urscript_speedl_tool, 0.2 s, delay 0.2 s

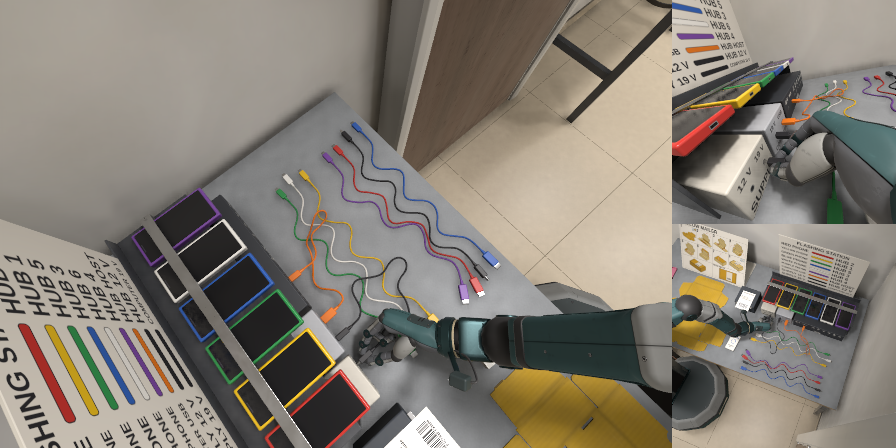R 25 681 -27, -63 58 -52, -60 7 80, 0, tips 14 36 124, 16 57 125, 7 45 64. Base. Camera 719, -5 95 31, 100 5 0

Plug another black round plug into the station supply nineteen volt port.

speedl(in_tool([0.000, 0.000, 0.000, 0.00, 0.00, 0.00]), a=5)
rq_move(255)
set_thumb([0.000, 0.017, -0.011])
set_index([0.005, -0.015, -0.013])
set_middle([0.000, 0.000, 0.000])
set_base([0.000, 0.000, 0.00])
